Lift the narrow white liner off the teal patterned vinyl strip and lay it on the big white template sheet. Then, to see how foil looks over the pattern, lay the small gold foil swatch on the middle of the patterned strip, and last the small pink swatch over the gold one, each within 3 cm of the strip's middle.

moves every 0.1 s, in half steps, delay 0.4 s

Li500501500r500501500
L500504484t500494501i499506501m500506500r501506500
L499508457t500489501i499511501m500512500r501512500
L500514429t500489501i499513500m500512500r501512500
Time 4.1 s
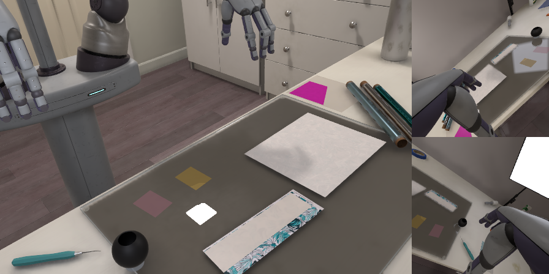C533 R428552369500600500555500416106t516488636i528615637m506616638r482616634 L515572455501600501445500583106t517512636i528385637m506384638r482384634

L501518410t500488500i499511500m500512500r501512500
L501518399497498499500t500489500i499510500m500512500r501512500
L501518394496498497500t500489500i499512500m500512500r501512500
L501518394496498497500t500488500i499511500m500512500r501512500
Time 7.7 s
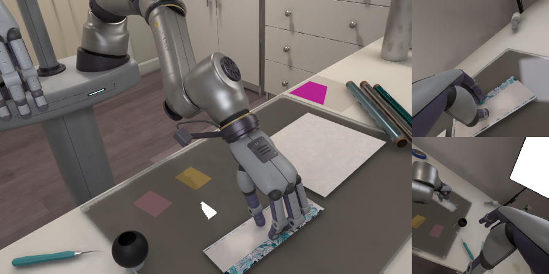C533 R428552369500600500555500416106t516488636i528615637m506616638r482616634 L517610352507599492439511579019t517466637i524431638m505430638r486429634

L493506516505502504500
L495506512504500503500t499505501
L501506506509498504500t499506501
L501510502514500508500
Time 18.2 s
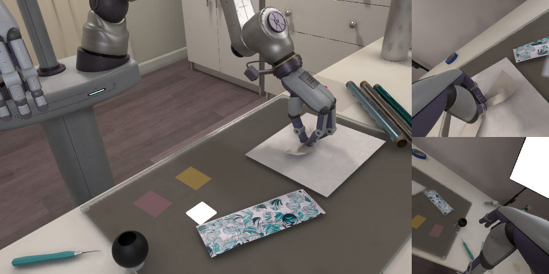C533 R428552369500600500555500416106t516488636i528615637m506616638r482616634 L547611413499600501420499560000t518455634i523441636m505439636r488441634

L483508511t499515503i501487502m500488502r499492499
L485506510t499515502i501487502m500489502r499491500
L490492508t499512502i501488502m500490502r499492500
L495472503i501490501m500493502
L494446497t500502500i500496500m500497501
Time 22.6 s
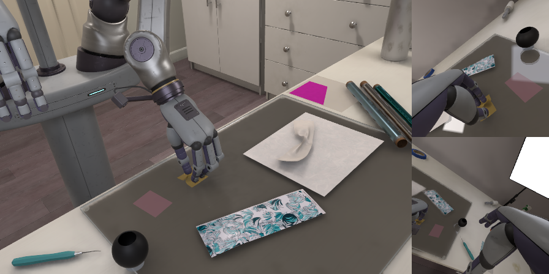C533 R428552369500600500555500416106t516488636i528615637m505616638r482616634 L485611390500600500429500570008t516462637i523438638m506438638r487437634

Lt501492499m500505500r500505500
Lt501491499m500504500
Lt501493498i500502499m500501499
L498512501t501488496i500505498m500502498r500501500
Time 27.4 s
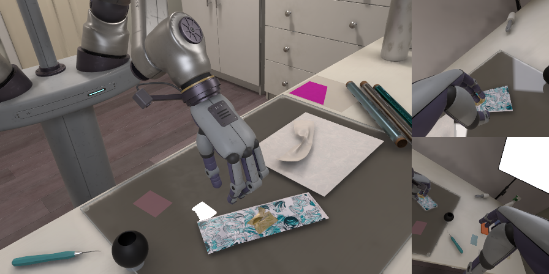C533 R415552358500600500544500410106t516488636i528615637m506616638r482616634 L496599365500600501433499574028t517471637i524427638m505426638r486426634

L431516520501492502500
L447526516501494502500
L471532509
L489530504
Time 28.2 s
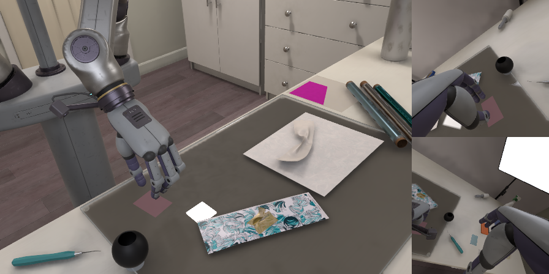C533 R415552358500600500544500410106t516488636i528615637m505616638r482616634 L466605374500600500423500564028t517471637i524427638m505426638r486426634

L500502500
L502512499
L502524499
L502526499
L500522500
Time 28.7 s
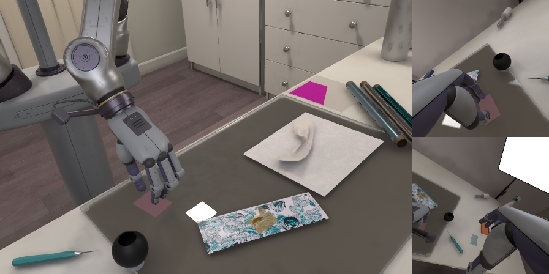C533 R415552358500600500544500410106t516488636i528615637m506616638r482616634 L466607374500600500423499564028t517471637i524427638m506426638r486426634

L501512502
L499510503
hold
hold
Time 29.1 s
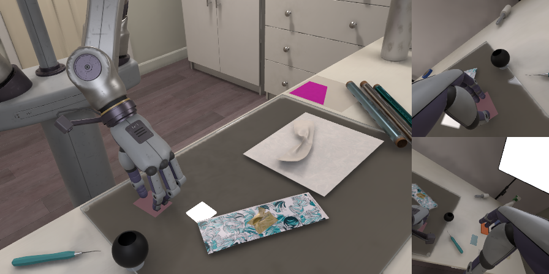C533 R415552358500600500544500410106t516488636i528615637m505616638r482616634 L466611373500600500423500564027t517471637i524428638m506428637r486426634

Lt500496500i500505500m500504500r500505500
hold
Lr500505500
Lt500496500i500505500m500504500r500505500
Li500505500m500504501r500505500
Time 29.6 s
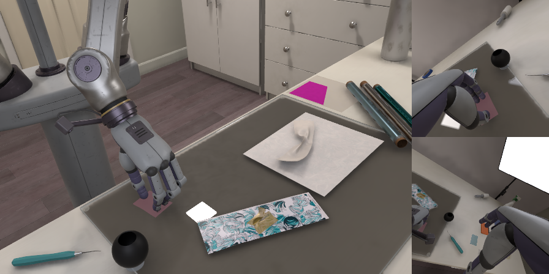C533 R415552358500600500544500410106t516488636i528615637m505616638r482616634 L466611373500600500423500564027t517471637i524428638m506428637r486426634

Lt500496500r500505500
Lt500496500i500505500m500504501r500505500
Lt500495500i500505500m500504500r500505500
Lt500495500m500504500r500505500
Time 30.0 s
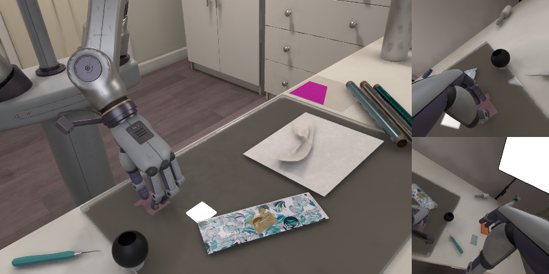C533 R415552358500600500544500410106t516488636i528615637m506616638r482616634 L466611373500600500423500564016t517467637i524435638m506434637r487434634

Lt500495500i500505500m500504500r500505500
Lt500494500i500505500m500504501r500505500
Lt500493500i500505500m500504501r500505500
Lt500493499i500505499m500504500r500505500
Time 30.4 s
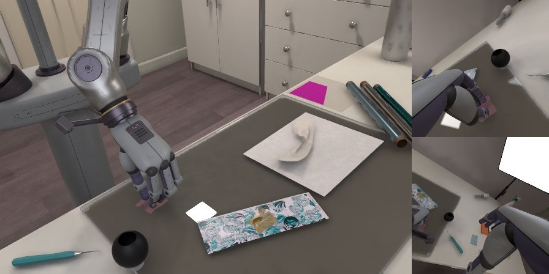C533 R415552358500600500544500410106t516488636i528615637m506616638r482616634 L466611373499600500423499564007t517464637i523441638m505440637r487440634

Lt500492499m500504500
Lt500492499
Lt500494498m500500499
Lt501489497i500506498m500502499
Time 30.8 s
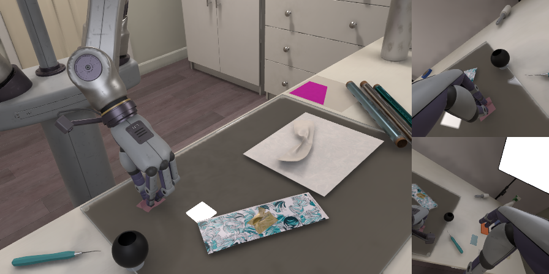C533 R415552358500600500544500410106t516488636i528615637m505616638r482616634 L466611373499600500423499564000t516460638i523445638m505444638r488445634

Lm500503499
Lt501488497m500503499
hold
hold
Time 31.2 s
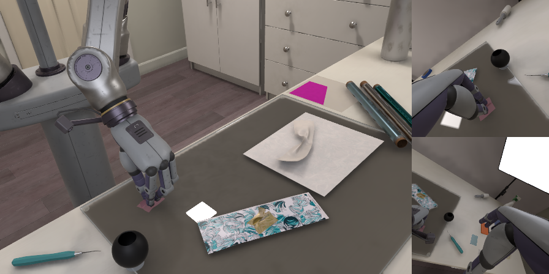C533 R415552358500600500544500410106t516488636i528615637m505616638r482616634 L466611373499600500423499564000t516459638i523445638m506446638r488447634

L501494502
L501476502
L500458500
L500456500
L500472500
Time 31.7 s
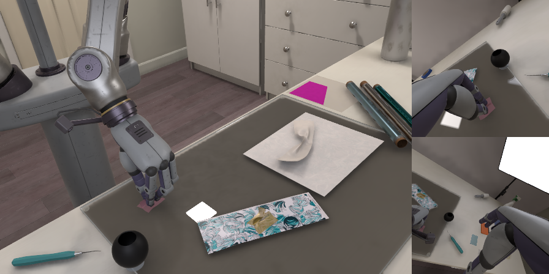C533 R415552358500600500544500410106t516488636i528615637m505616638r482616634 L466610374499600500423499564000t516459638i523445638m505447638r488447634

L499490498
hold
hold
L516488496
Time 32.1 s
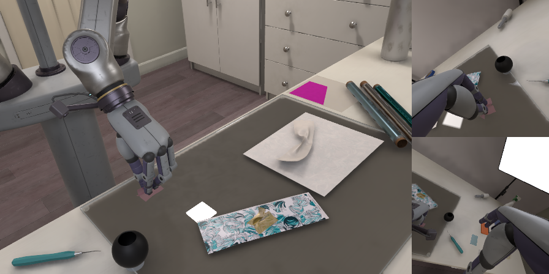C533 R415552358500600500544500410106t516488636i528615637m505616638r482616634 L466603374499600500423500564000t516459638i523445638m506447638r488447634

L535478489
L560482480500504500500
L580492471500508500500
L593500469500510500500
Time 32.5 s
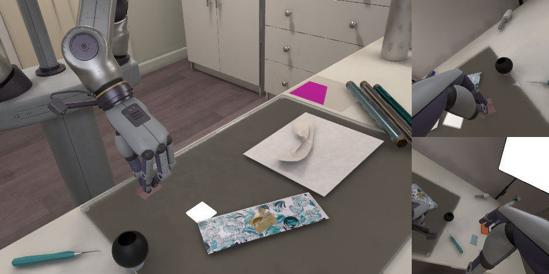C533 R415552358500600500544500410106t516488636i528615637m506616638r482616634 L468601373500600500423499564000t516459638i523445638m505447638r488447634

L596500467499512498500
L596500467499512498500
L598500466500514500500
L594500468500512500500
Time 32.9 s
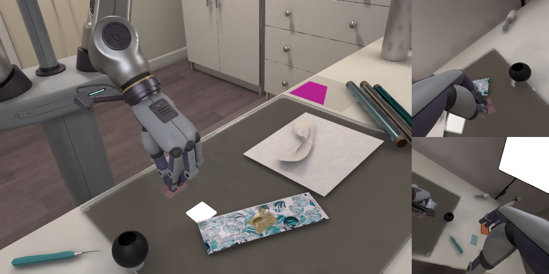C533 R415552358500600500544500410106t516488636i528615637m506616638r482616634 L484599368499600501426499568000t516459638i523445638m505447638r488447634

L586502470499512498500
L570520477499510498500
L552538482499508498500
L530546488
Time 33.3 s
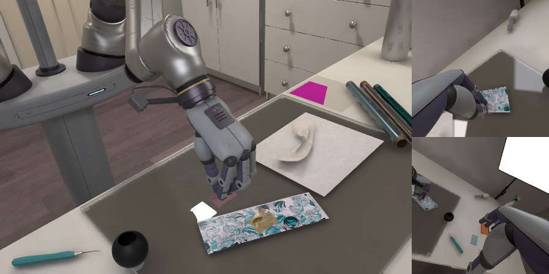C533 R415552358500600500544500410106t516488636i528615637m505616638r482616634 L505599361499600502433498574000t516459638i523445638m506447638r488447634

L510546494499502498500
L502538499
L500528500
L500516500
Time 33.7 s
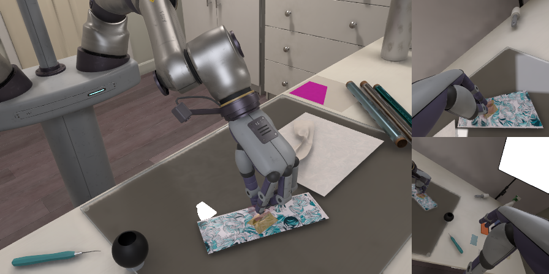C533 R415552358500600500544500410106t516488636i528615637m506616638r482616634 L516605358499600502437498578000t516459638i523445638m505447638r488447634

hold
hold
L494512506501486502500
L487512510501472502500t501494497i500502499m500498499r500495501
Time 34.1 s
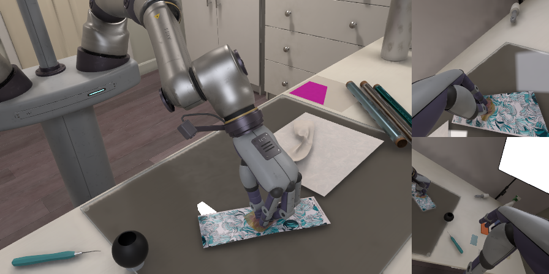C533 R415552358500600500544500410106t516488636i528615637m506616638r482616634 L517611357499600501438499578000t516459638i523445638m506447638r488447634

L483512507502466499500t500503499i501491501m500488501r499488501
L484510504502468499500t500511499i502484500m500485500r499485500
L490494503501480502500t501513500i502482500m500486500r499484499
L495474503501492502500t501513500i502482499m500484500r499489499
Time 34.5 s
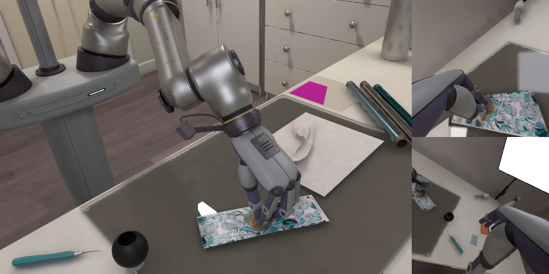C533 R415552358500600500544500410106t516488636i528615637m506616638r482616634 L516611358499600501430499572000t516458638i523444638m506446638r488447634

L498448501500496500500t500506500m500488500
L496432505499496498500t500501500i500499499m500495500
L486428524500492500500i500503500m500501500
L473428547500488500500
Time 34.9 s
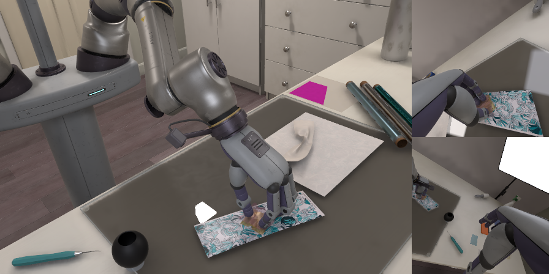C533 R415552358500600500544500410106t516488636i528615637m506616638r482616634 L514609359498600501420498560025t517469637i524427638m505430637r486429634

L468438561500486500500
L465454565502486499500m500501500
L467462560502490499500
L474470551500492500500
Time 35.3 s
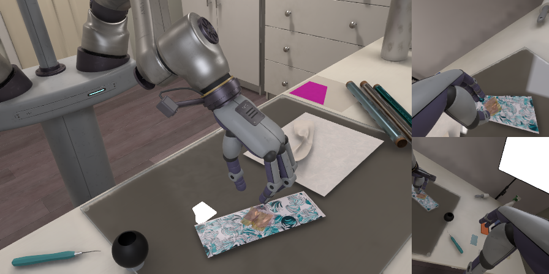C533 R415552358500600500544500410106t516488636i528615637m506616638r482616634 L511593364499600500416499555028t517471637i524426637m506425637r486426634

L481478540
L484482529
L493492516
L497498504
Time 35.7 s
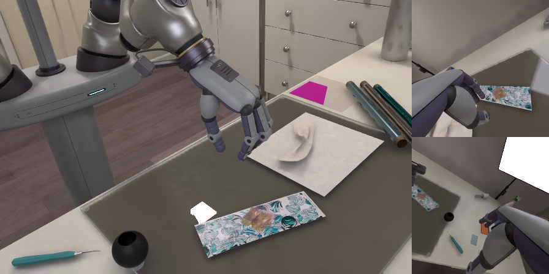C533 R415552358500600500544500410106t516488636i528615637m505616638r482616634 L504585377501600499412501548028t517471637i524427638m506426637r486426634

hold
hold
hold
hold
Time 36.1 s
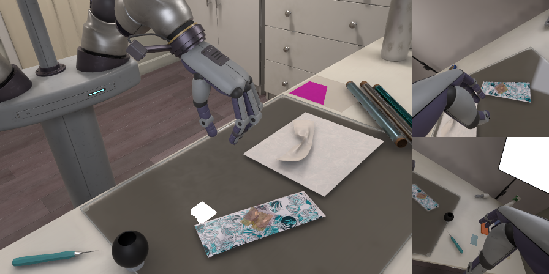C533 R415552358500600500544500410106t516488636i528615637m506616638r482616634 L502582381500600500412500547028t517471637i524427638m506426637r486426634

hold
hold
hold
hold
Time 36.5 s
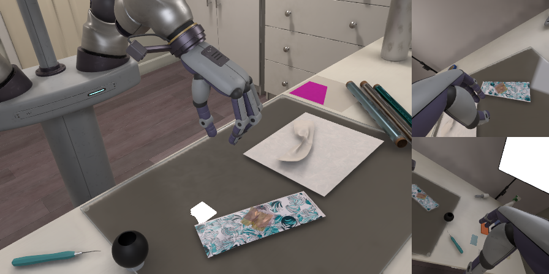C533 R415552358500600500544500410106t516488636i528615637m505616638r482616634 L502582381500600500412500547028t517471637i524427638m506426637r486426634

hold
hold
hold
hold
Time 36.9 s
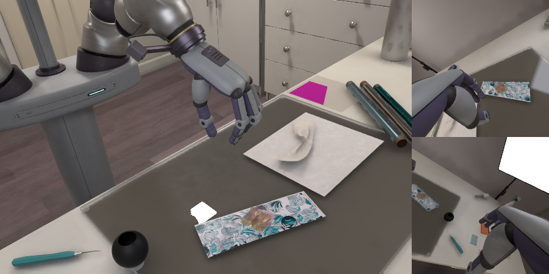C533 R415552358500600500544500410106t516488636i528615637m505616638r482616634 L502582381500600500412500547028t517471637i524427638m506426637r486426634

done
